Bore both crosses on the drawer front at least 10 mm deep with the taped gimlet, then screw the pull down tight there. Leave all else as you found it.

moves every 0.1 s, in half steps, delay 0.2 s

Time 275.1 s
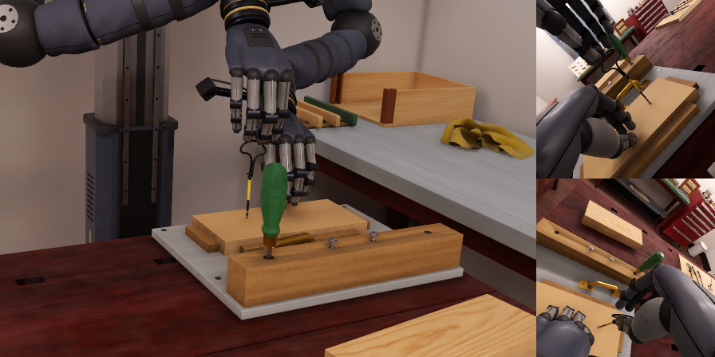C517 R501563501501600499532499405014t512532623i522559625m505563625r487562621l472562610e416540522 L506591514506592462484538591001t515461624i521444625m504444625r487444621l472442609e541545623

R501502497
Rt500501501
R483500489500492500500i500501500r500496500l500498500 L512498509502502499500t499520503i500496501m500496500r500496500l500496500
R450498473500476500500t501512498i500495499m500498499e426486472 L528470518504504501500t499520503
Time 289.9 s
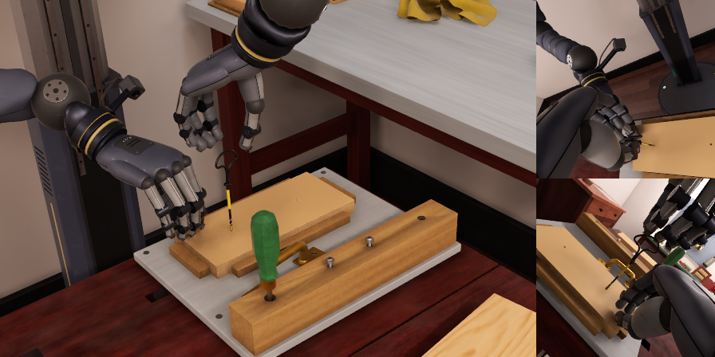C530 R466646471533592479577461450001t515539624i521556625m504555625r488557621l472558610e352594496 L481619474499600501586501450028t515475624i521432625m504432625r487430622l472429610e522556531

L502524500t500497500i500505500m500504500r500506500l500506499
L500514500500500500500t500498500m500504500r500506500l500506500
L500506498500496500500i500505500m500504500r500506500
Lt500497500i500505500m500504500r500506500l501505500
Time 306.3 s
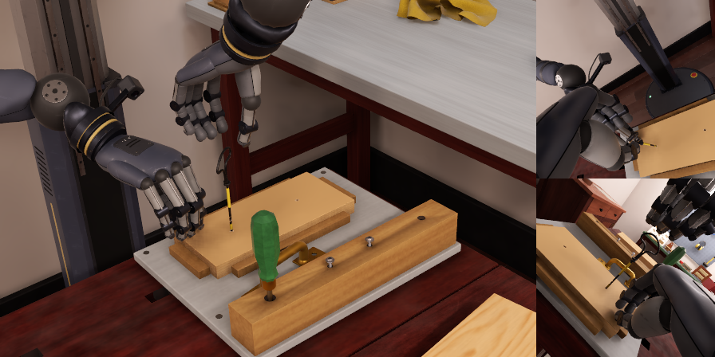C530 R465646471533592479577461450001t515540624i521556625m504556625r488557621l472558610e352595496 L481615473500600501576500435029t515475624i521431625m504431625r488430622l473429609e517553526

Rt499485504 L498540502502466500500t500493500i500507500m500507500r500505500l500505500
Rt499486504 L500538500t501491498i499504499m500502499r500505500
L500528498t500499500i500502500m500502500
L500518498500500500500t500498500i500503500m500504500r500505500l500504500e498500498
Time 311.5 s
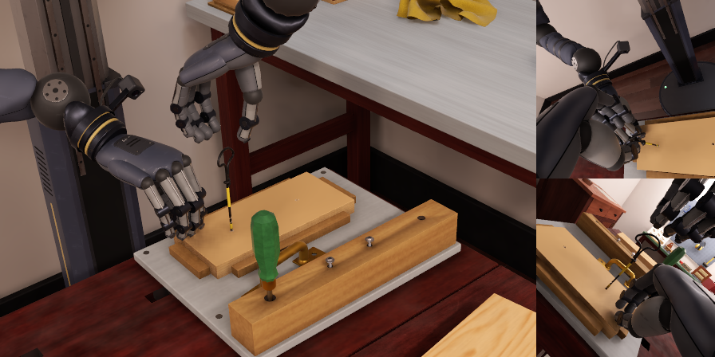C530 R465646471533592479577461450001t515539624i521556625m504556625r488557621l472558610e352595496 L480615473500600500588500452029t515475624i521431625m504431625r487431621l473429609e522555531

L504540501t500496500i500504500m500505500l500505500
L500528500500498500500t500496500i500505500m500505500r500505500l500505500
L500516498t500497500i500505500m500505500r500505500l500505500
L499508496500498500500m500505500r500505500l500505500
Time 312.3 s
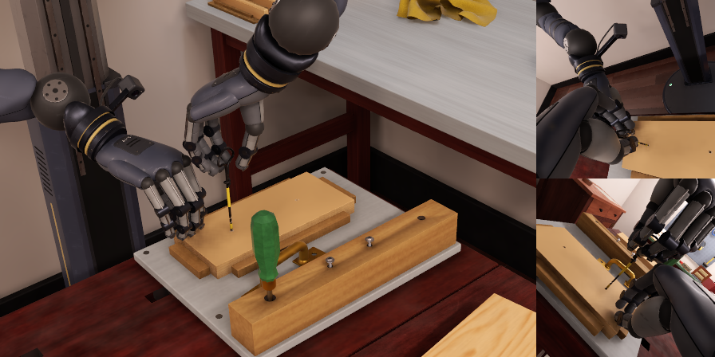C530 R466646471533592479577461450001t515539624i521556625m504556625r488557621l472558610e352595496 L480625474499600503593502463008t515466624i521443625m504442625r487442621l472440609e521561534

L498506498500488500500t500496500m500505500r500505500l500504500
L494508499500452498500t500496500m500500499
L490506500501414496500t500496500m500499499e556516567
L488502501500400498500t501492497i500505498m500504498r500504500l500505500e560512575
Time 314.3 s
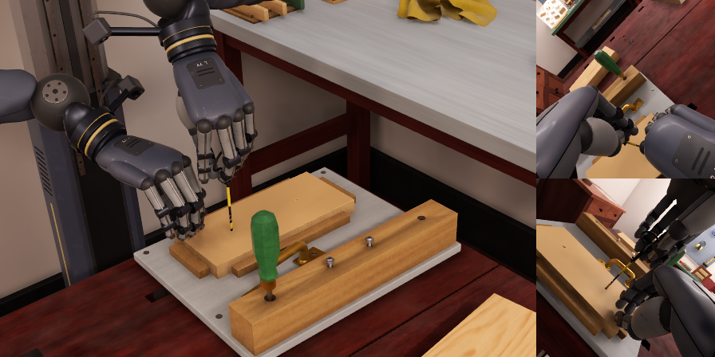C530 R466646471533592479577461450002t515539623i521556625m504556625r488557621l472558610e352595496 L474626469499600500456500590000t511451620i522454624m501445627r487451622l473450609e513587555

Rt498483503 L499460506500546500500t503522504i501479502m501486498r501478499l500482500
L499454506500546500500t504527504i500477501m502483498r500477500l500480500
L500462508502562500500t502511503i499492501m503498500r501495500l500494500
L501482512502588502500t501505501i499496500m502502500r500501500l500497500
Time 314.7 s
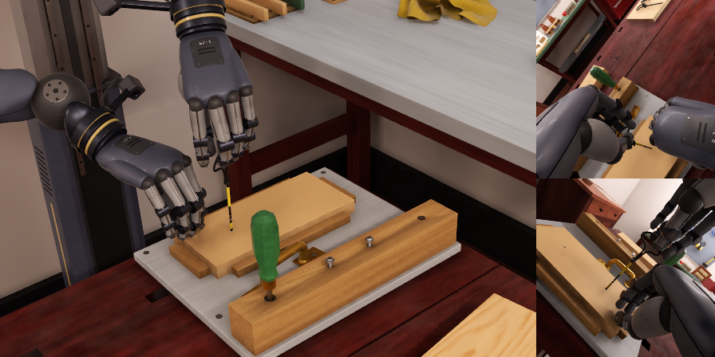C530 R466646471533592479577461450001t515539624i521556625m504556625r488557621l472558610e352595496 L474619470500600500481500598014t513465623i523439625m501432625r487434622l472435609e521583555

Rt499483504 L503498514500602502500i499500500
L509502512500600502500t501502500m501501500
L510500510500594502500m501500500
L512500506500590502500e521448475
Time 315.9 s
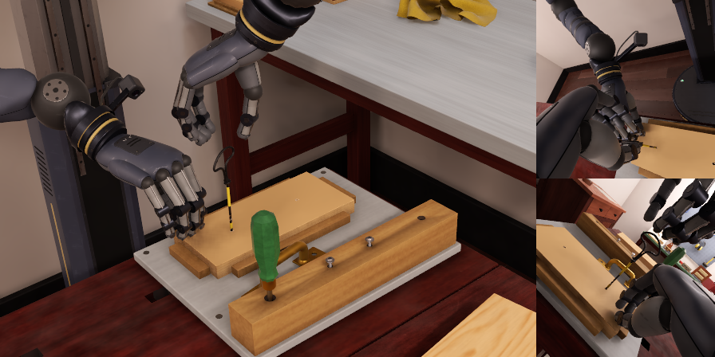C530 R466646471533592479577461450001t515540624i521556625m504555625r488557621l472558610e352595496 L480615475500600499594500466029t515475624i521431625m504431625r487431622l472429609e528558538

hold
L504502501
hold
hold
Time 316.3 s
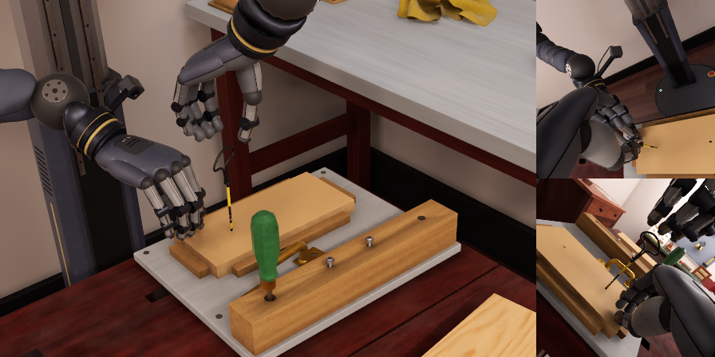C530 R465646471533592479577461450001t515540624i521556625m504556625r488557621l472558610e352594496 L481615475499600500584500445029t515475624i521431625m504431625r487431622l472429609e522555531

L497516488506496499500
L496530482508492500500t500496500i500504500m500504500r500505500l500504500
Rt498482502 L497538486506494501500t500495500i500505500l500505500
L499538496i500505500m500505500r500505500l500505500
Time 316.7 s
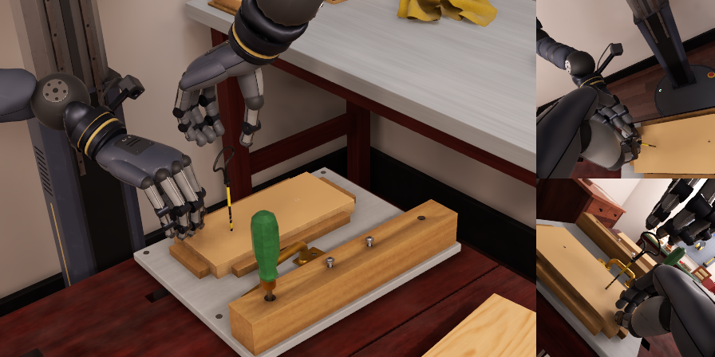C530 R466646471533592479577461450001t515540624i521556625m504556625r488557621l472558610e352594496 L481617473500600502585501447029t515475624i521432625m504431625r487431622l472429609e521555530

Rt498482503 L500530500t500496500i500505500m500505500r500506500l500505500
L500516500t500496500i500505500m500505500r500505500l500506500
L500508500500498500500i500505500m500505500r500506500l500506500
Lt500496500i500506500m500505500r500506500l500506500
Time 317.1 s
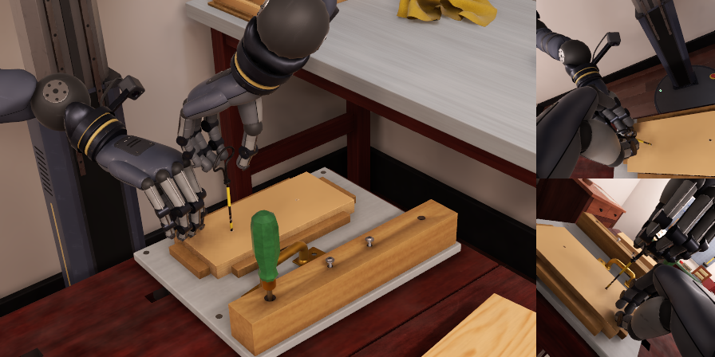C530 R466646471533592479577461450002t515539623i521556625m504556625r488557621l472558610e352594496 L480624473499600504586503448017t515470624i521438626m504438625r487438622l472435609e516558528

L502500498500498500500t500496500i500506500m500505500r500506500l500506500
Rt499483503 L500500498500496500500t500496500i500506500m500505500r500506500l500506500
Lt500496500i500506500m500505500r501501499l500505500
L502502498500496500500t500496500m500505500
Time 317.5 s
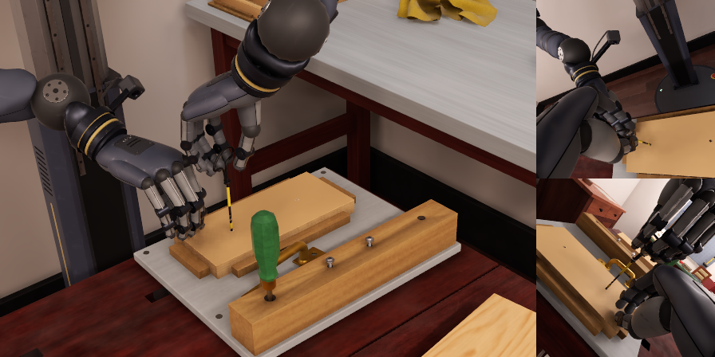C530 R466646471533592479577461450001t515539624i521556625m504556625r488557621l472558610e352594496 L480624473499600504586503450005t515465624i521445626m504444625r487444623l472443610e516558528

L502502498500496500500t500496500m499500500
L500504500500488498500t500495500m500500499
L497506505495450497500t500496499i500505499m500503499l501504500
L492508510493410497500t502481492i499513495m501508497r500502499e585524587
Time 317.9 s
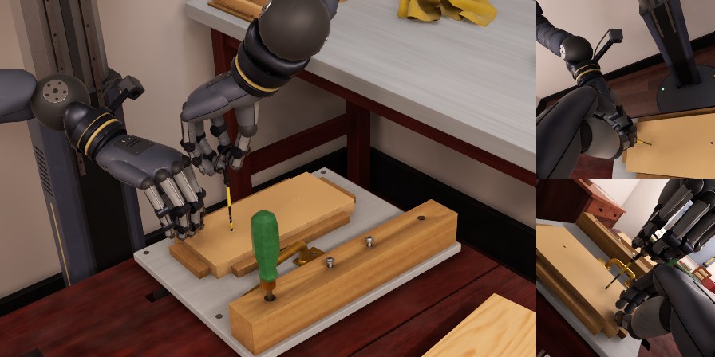C530 R465646471533592479577461450001t515539623i521556625m504556625r488557621l472558610e352594496 L480624473499600504588503453000t515461625i521449626m504446626r488444622l472447610e516559529

L490504510494394499500t505467481i497521490m501511495r500504498e583520594
Rt498483504 L491500504496394501500t507461475i496524487m501513493r500505498
L489498496498400500500t507464477
L488498492498410500500m501513493e526512552
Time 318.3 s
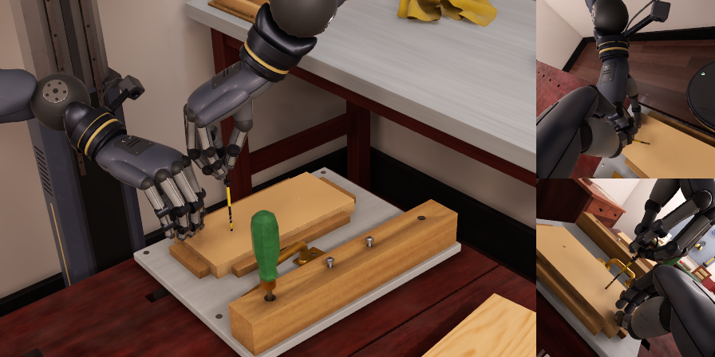C530 R466646471533592479577461450001t515539623i521556625m504556625r488557621l472558610e352595495 L478626474501600500599499514000t513455622i522452625m504448625r488447620l473451610e530563543

L492498492498416500500t508471482i497519490m501512494e514518542
L494496491498418502500t507477488i498515492m501510495e501526533
L496498491500418502500t506479489i498513493
L495500489500414500500t506479489i498514493
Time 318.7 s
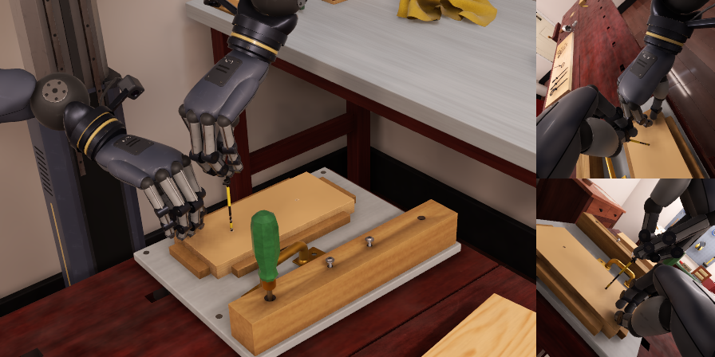C530 R465646471533592479577461450001t515540624i521556625m504556625r488557621l472558610e352594496 L476626474501600500570499572000t512451621i521455624m505448626r488449620l473451610e536566555

L497500486500404498500m501510495
L501500485500394498500
L505500485500386500500t507475486i498516491m501511494
L506500488500396498500t505481490i498512494m501509496
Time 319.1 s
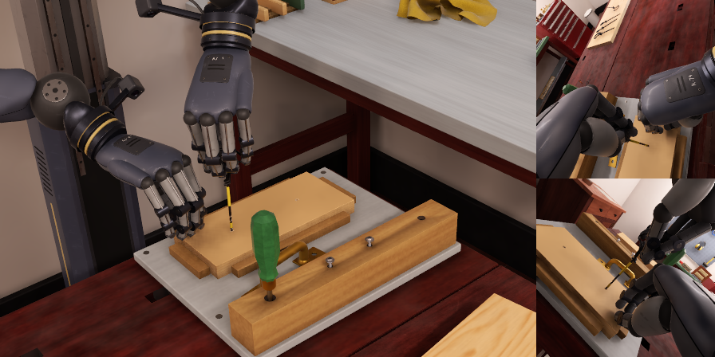C530 R465646471533592479577461450001t515540624i521556625m504556625r488557621l472558610e352595496 L475625471500600500510500600000t512451621i521455624m504447626r487448620l473451610e530576559

L505500493500440498500t502494498i500503499m501503499r500501500
L502498500500486498500t500501500i500498501m501499500r500499500l500499500
Rt497482502 L502494502500508498500t500503500i500498501m500498500r500498500l500497500
L502488502502516500500t500504500i499498500m500497499r500496500l500496500e520486498
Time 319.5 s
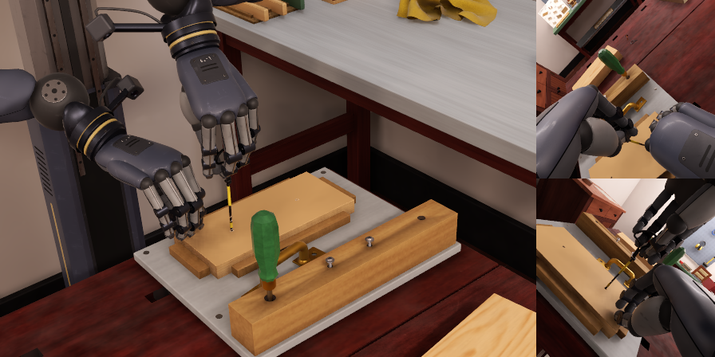C530 R465646471533592479577461450001t516540624i521556625m504556625r488557621l472558610e352595496 L475625469500600500454500589000t512452621i522454624m504447626r487448620l473451610e515587555

L500476502502528500500t501505500i500494501m500496499r500495500l500495500e533478499
Rt498482503 L498466502500538500500t503516502i501483501m500489499r500490500l500483500e540472503
L497456503500542500500t504525503i501473501m501484498r500479501l500481500
L501458504500548500500t504508503i500489501m501498500r500497501l500494500
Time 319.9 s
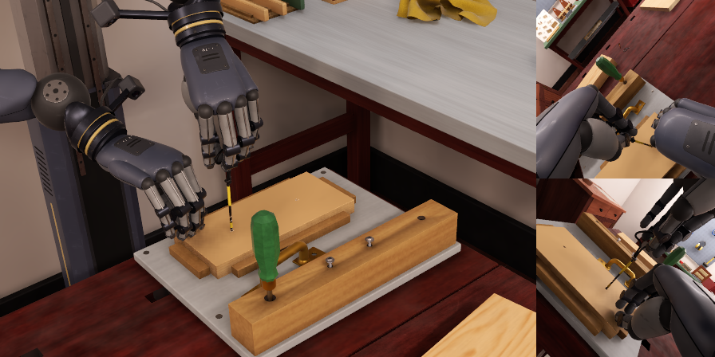C530 R466646471533592479577461450001t515539623i521556625m504556625r488557621l472558610e352595496 L476621470500600500469500595000t510456621i521453625m503441626r487443620l473446609e519584555

L502474508502574500500t502508501i499492499m500497500r500494501l500494499
L502492510502596502500t501501500r500501500
Rt498483504 L504500509500598502500i500497499
L506500507500594502500i500498500m500499500l500498500
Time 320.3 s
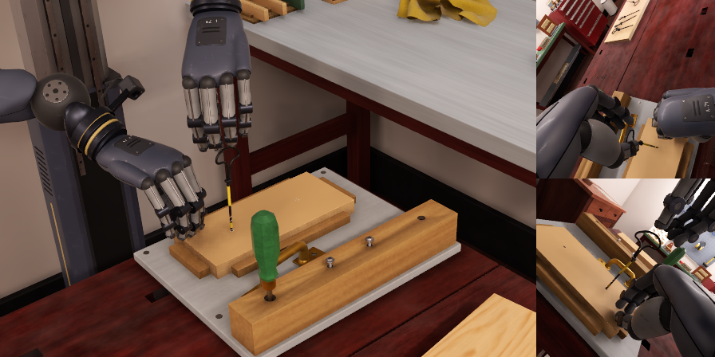C530 R466646471533592479577461450002t515539623i521556625m504556625r488557621l472558610e352595496 L475614472501600500515499599024t514473624i521434626m504433626r487432622l473432609e529576557

L507502505500592502500e526444480
Rt499483503 L509500502500588502500
Rt499483503 L509500502500588502500
L509502502500596502500
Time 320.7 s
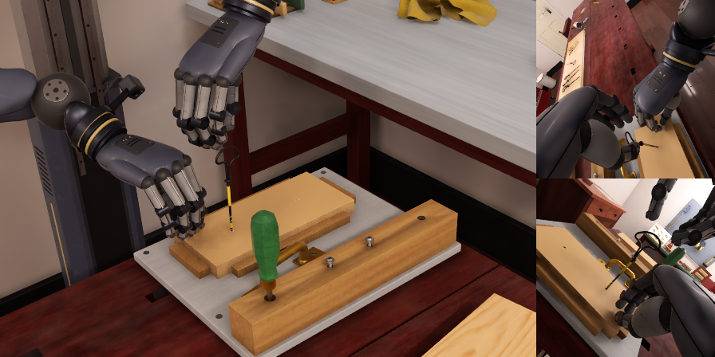C530 R466646471533592479577461450001t515539624i521556625m504556625r488557621l472558610e352594496 L477614474501600500575499566028t514475624i521432625m504431625r487431621l473428609e537564555

Rt499483503 L510500500500592502500
L506500499500558502500
hold
hold
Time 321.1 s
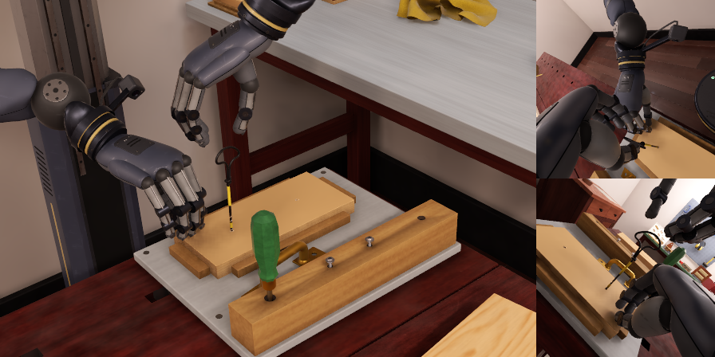C530 R466646471533592479577461450001t515539624i521556625m504556625r488557621l472558610e352594496 L478614474500600500600500507028t514475624i521431625m504431625r487431621l473428609e533560546

L502500500
hold
hold
L504516489500522502500
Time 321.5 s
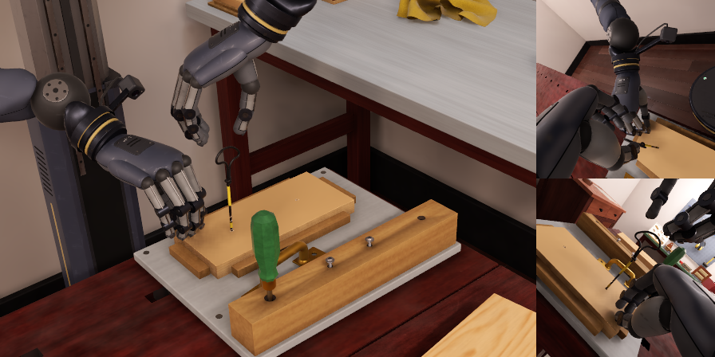C530 R466646471533592479577461450001t515539624i521556625m504556625r488557621l472558610e352594496 L478614475499600500600501504028t514475624i521431625m504431625r487431621l473428609e532560544

L512538479503556505500m500501500r500501500l500501500
L512546479503556505500t501496501i500505500m500505500r500505500l500505500
L503542487501528504500m500505500
L500534498t500496500i500505500m500505500r500505500l500505500
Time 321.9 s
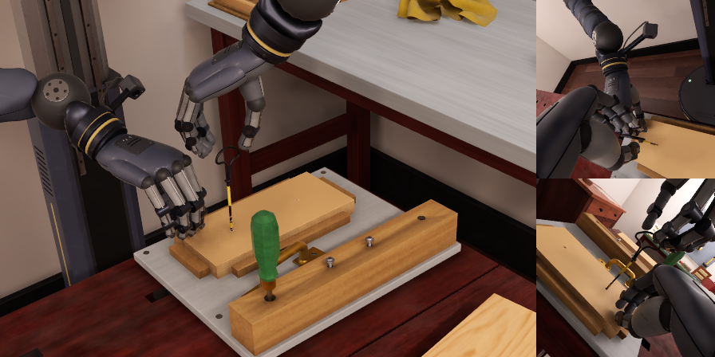C530 R466646471533592479577461450001t514539624i521556625m504556625r488557621l472558610e352594496 L480619472497600502598503479028t514475624i521432625m504431625r487431621l473429609e526560538

L500522502t500495500i500505500m500506500r500505500l500505500
L502512502t500495500i500505500m500505500r500505500l500505500
L502506498500498500500t500495500i500505500m500506500r500505500l500505500
L499502496t500495500i500505500m500506500r500505500l500505500
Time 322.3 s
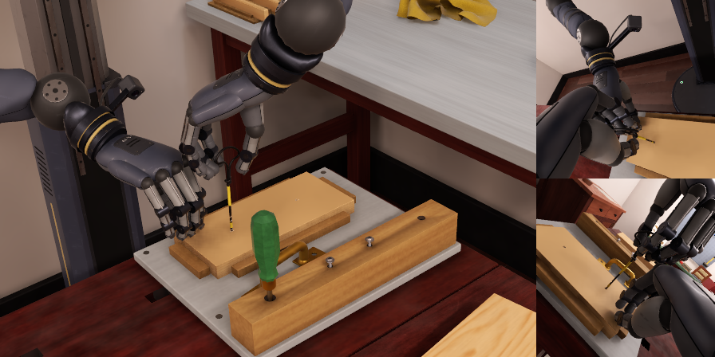C530 R466646471533592479577461450001t515539624i521556625m504556625r488557621l472558610e352594496 L480625472496600502596504472016t515469625i521438625m504439626r487438622l472436609e521562534

L500500498500496500500t500495500i500505500m500506500r500505500l500505500
L500500500500496500500t500495500i500505500m500506500r500505500l500505500
Rt499482503 L502500500500496500500t500495500i500506500m500505500r500505500l500505500
L502502498502496500500t500494500r500504500l500504500
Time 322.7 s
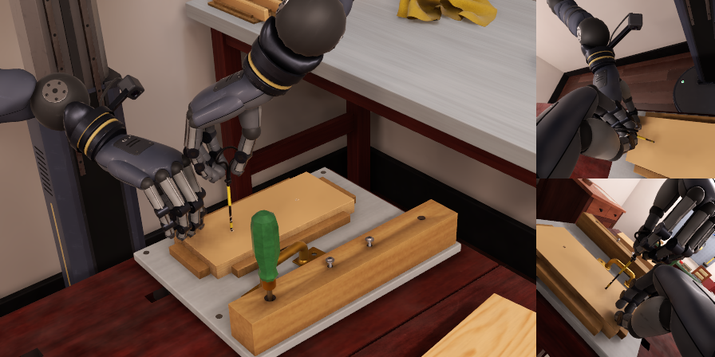C530 R465646471533592479577461450001t515539624i521556625m504556625r488557621l472558610e352594496 L480625471496600502597504474003t515463625i521444626m504446626r487444622l472442609e521563535

L500506498502496500500t501489496i500505497m500502498r500506500l500506500
L496510501499468496500t503475488i499513493m501506496e529506528
L495512505498426492500t505465479i498518490m501508495e560512566
L494508510499404494500t506463477i498518490m501508495
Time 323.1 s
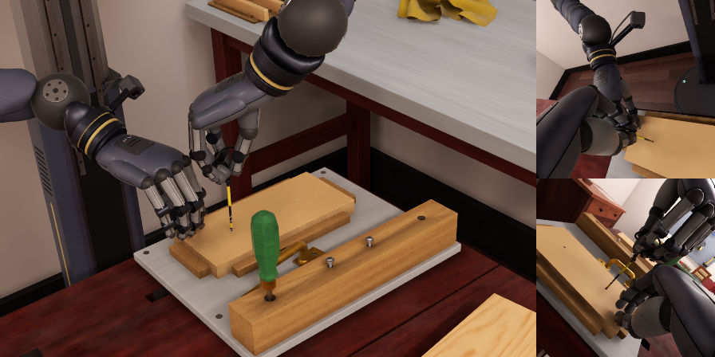C530 R466646471533592479577461450001t515539624i521556625m504556625r488557621l472558610e352594496 L480626471497600502598504480000t515459625i521448625m504450625r487450622l472448609e521563535

L492502508498402498500t508468479m500508495
Rt499483503 L489500505498406500500t508469480i498515491m500510494e534518568
L488500501498412500500t508470481i498515492e519522555
L489498498498418502500t508469480
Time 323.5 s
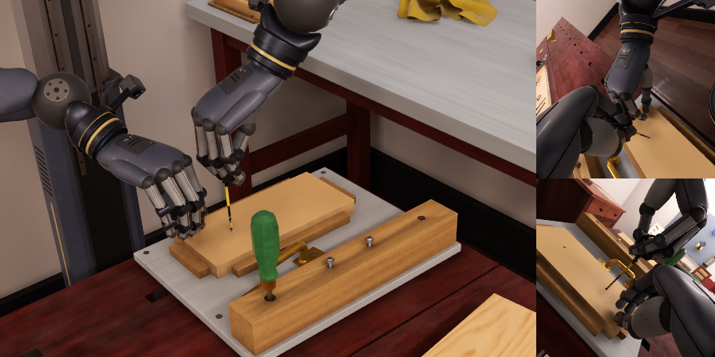C530 R466646471533592479577461450002t515539624i521556625m504556625r488557621l472558610e352594495 L480627473501600501589499545000t512451621i521453622m503451623r487452622l472450609e533566550

L486498501500418502500i498514493
Rt499484503 L486498501500412502500
L487498497498406500500
L488498492498400500500i497516491
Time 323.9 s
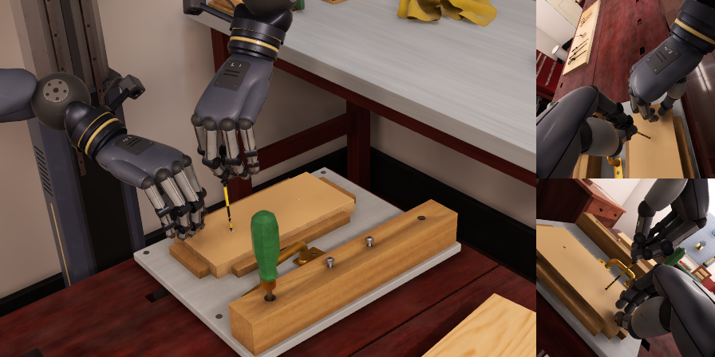C530 R466646471533592479577461450002t515539624i521556625m504556625r488557621l472558610e352594495 L479627473501600501545499589000t515451621i522452623m507449624r487452622l472450609e535571559

Rt500484503 L490498490498392500500
L491498488498388500500
L495498487498388498500i497515492m498512493
L499498486500388498500e392530449
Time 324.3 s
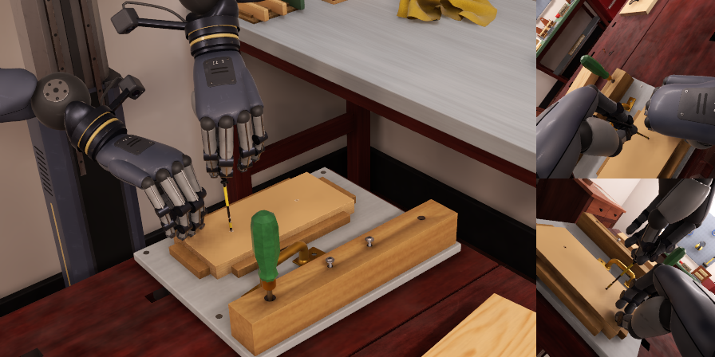C530 R466646471533592479577461450001t515539624i521556625m504556625r488557621l472558610e352595495 L477627473500600501471499596000t515451621i522452623m507450624r487452622l472450609e521585561

L501498487500400498500t505478487i497511495m499509495e404512446
L503496493500444498500t503494497i500503499m502503499
L502496500500486498500t502502500i502499500m504499500r500499500l500499500
L502492502500508500500t503503501i503499500m503499500r500497500l500497500
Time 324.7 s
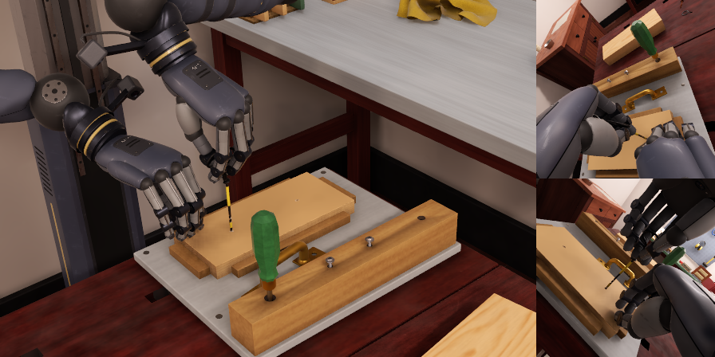C530 R465646471533592479577461450001t516539624i521556625m504556625r488557621l472558610e352595496 L475627471500600500414500551000t512451620i519451624m504449624r487452622l472450609e499592552

L502484498500518500500t501504501i501497500m502497500r500496500l500496500
L499466496498530498500t500506501i501496500m501496500r500494500l500495500
L498452498498542498500t498517502i500486500m501485500r500481501l500483500
L498448502500548500500t499526502i498481499m500480500r500479501l500478500
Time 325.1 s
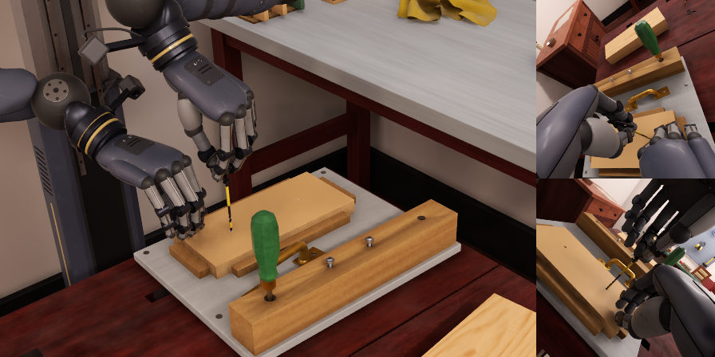C530 R466646471533592479577461450001t515539624i521556625m504556625r488557621l472558610e352594496 L476626471500600501417500556000t516454621i523446625m507447625r487449622l472447609e499592551

L501452506502554502500t500510502i498492500m497494498r500493500l500493500
L505476505502580500500t501507501i498496501m497496500r500496499l501495500e580470527
L505494505500606500500m497501501e601458541
L508502506500616502500m499501501
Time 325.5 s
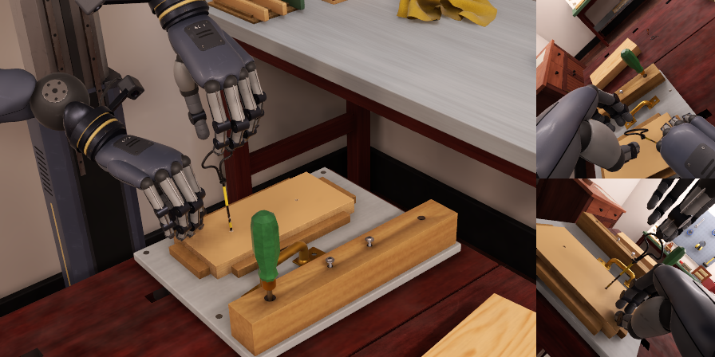C530 R465646471533592479577461450001t515539624i521556625m504556625r488557621l472558610e352594496 L476615472500600500446500584028t514474624i522431625m506430625r487433622l472431609e509589553

L510502506500616502500
Rt499485503 L511502504500608502500m500501500
L510502500500600502500
L510502498500594502500
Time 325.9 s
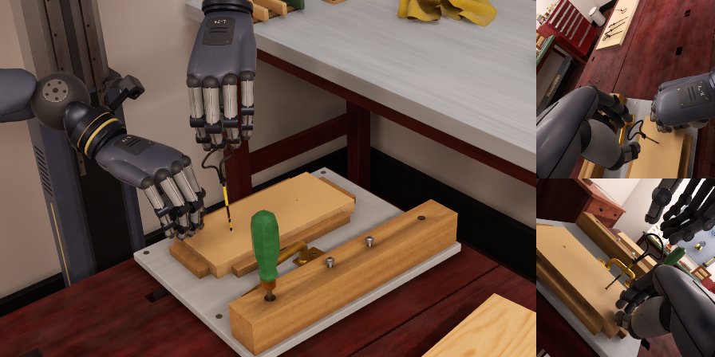C530 R465646471533592479577461450001t515539624i521556625m504556625r488557621l472558610e352595495 L477615473501600500527500596029t515475624i521431625m504431626r487430622l473429609e529578560

L507502496500592502500
L509502494502592502500
Rt500486503 L509502494502598502500
L506502492500604502500
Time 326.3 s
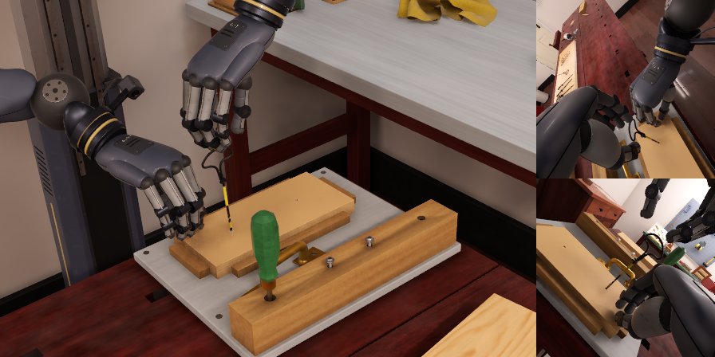C530 R465646471533592479577461450001t515539624i521556625m504556625r488557621l472558610e352595496 L479615473501600500583499556029t515475624i521431625m504431626r487430622l473429609e536567556

L504500491500612502500e448462407
L504500489500616500500e434452398
Rt500487503 L504500489500618500500e416454400
L500502490502616500500e406448409
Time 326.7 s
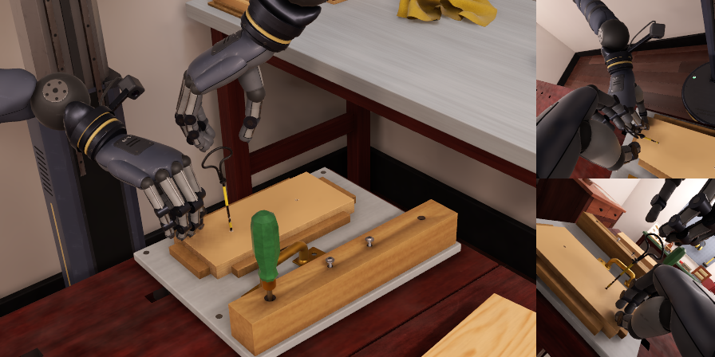C530 R465646471533592479577461450001t515539624i521556625m504556625r488557621l472558610e352595496 L480615472500600500598500480029t515475624i521431625m504431626r487430622l473429609e528561540

L501500494502580498500e433458439
L503500495500534498500
hold
hold
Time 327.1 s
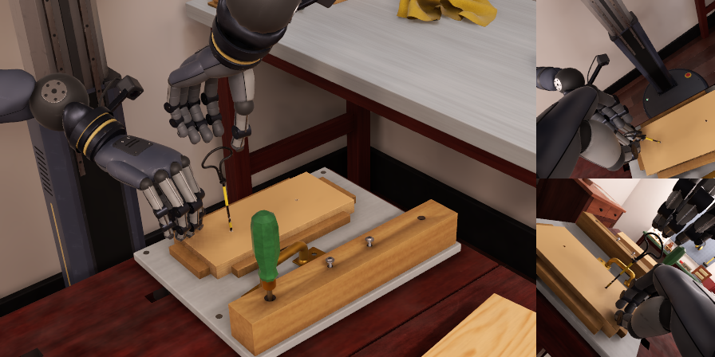C530 R465646471533592479577461450001t516540624i521556625m504556625r488557621l472558610e352594496 L480615470500600500564500423029t515475624i521431625m504431626r487430622l473429609e512551522

Rt500487503 L502502500
hold
L498506498502510498500
L496518501506532490500
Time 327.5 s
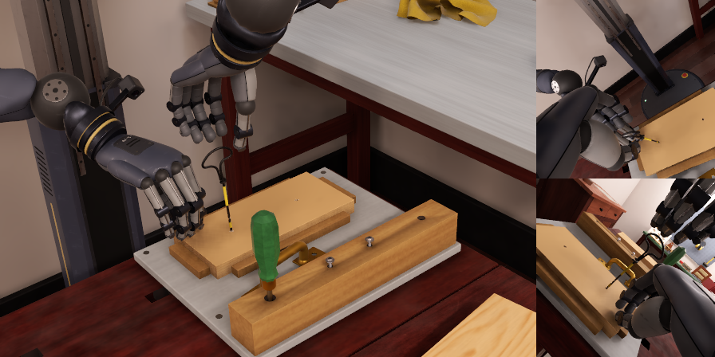C530 R465646471532592479577461450001t515540624i521556625m504556625r488557621l472558610e351594496 L480615471500600500563500422029t515475624i521431625m504431626r487430622l473429609e511551522

L495530503508542488500t500494500i500505500m500506500r500505500l500505500
L496536501505528493500t500491500
L500534500t500496501i500506500m500506500r500505500l500505500
L504524499t500497500i500506500m500506500r500505500l500505500
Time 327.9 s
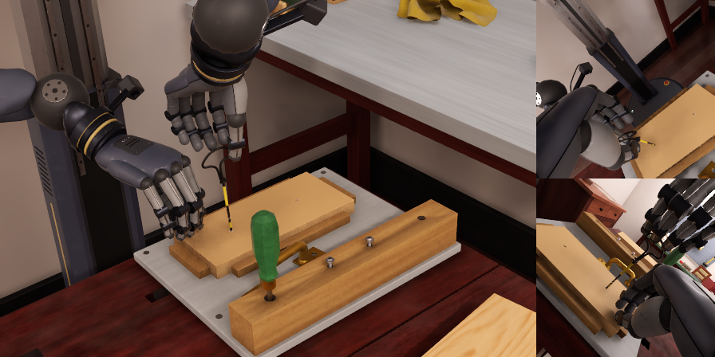C530 R465646471533592479577461450000t515540624i521556625m504556625r488557621l472558610e351594496 L479619471506600503545500411023t515472624i521433626m504434626r487433622l473431610e503551518

L504514499t500497500i500506500m500506500r500505500l500506500
L502506500500498500500t500495500i500506500m500506500r500505500l500506500
Li500506500m500506500r500505500l500506500
L502502498500496500500t500496500i500506500m500506500r500505500l500506500
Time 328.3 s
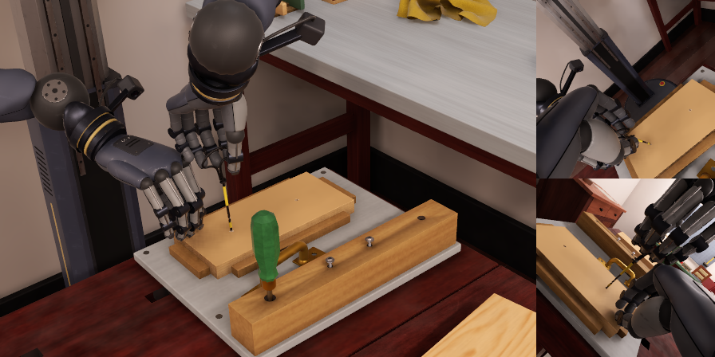C530 R465646471532592479577461450000t515540624i521556625m504556625r488557621l472558610e351594496 L480624472506600503544500410011t515467624i521441626m504442626r487439622l472438610e499553518

L502502498500496500500t500495500i500506500m500501500r500505500l500506500
L502500500500496500500t500495500m500500499r501501500l500505500
L502502498500496500500t500495500i500503499
L502504498500496500500t500492497i499506498m500506498r501502499l500504500
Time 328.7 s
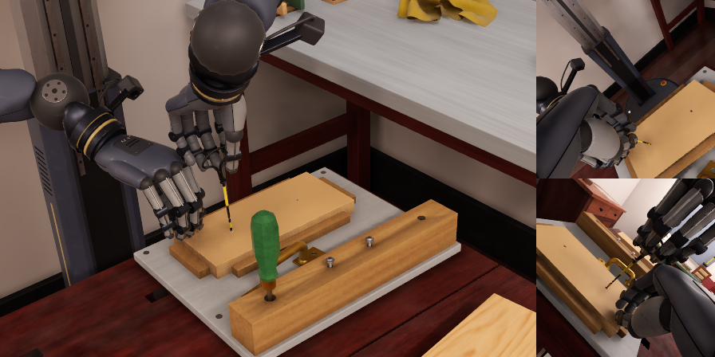C530 R465646471533592479577461450000t515540624i521556625m504556625r488557621l472558610e352594496 L479624472506600503546500411000t515462625i521447626m504445626r487444622l472445610e500553518

L502506500498480500500t503476489i498515494m500510496r500504498l500504500
L503506505495442503500t505463478i497523489m501514494r500506498e572514537
L505506511491410506500t506462476i498525487m501514493r500505498
L505504511494396508500m501514493
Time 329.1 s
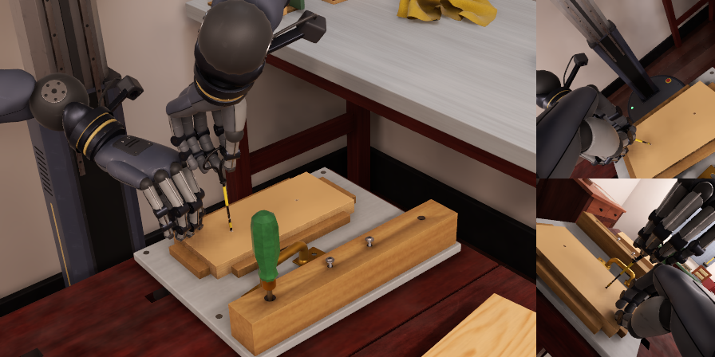C530 R465646471533592479577461450000t516540624i521556625m504556625r488557621l472558610e352594496 L479624472506600503557499418000t515456623i519450626m504447625r488446621l472450610e502554519

L500500508495392507500r501503499e598530591
L494498501497392503500t508470480e584522590
L491498498498396502500
L491500496498400502500
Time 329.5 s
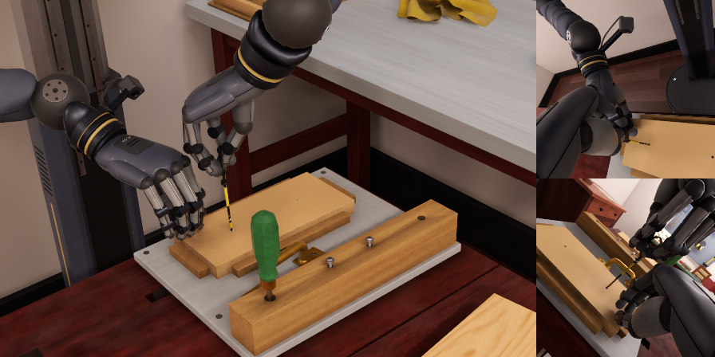C530 R465646471532592479577461450000t515540624i521556625m504556625r488557621l472558610e351594496 L479625474501600500598499479000t512448620i521455624m501448625r488450620l472451610e523560535

L493500495498404500500
L495498495498412500500
L495500495498418502500
L494502493500420500500e501526533
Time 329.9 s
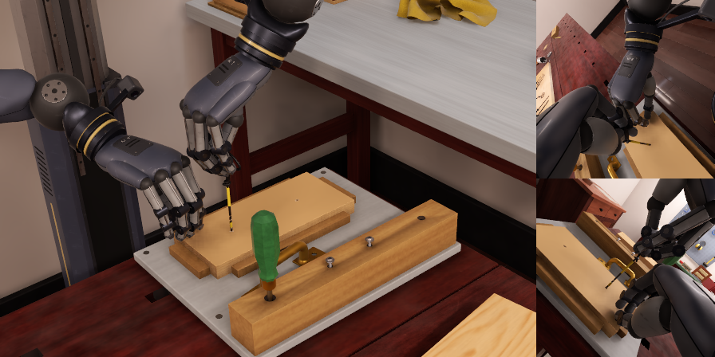C530 R465646471533592479577461450000t515540624i521556625m504556625r488557621l472558610e351595495 L477625474501600500587499549000t512448620i521455624m501449625r488450620l472451610e535563550

Rt499487503 L496502493500418500500
L496500491500416500500
L498500490500408500500
L499502488498398498500
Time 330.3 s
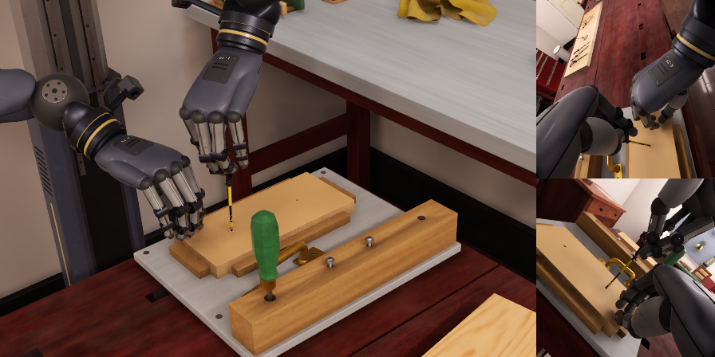C530 R465646471533592479577461450000t515540624i521556625m504556625r488557621l472558610e351594496 L475625472500600501544499590000t512448620i521455624m501449625r488450620l472451610e535568557

L501502487498394498500
L503500487500396498500t507475484i497517490m504512494e417550470
L502500491500430498500t503489495i499507497m502505498r500501500
L501500496500476498500t499500500i500499500m499500500r500499500
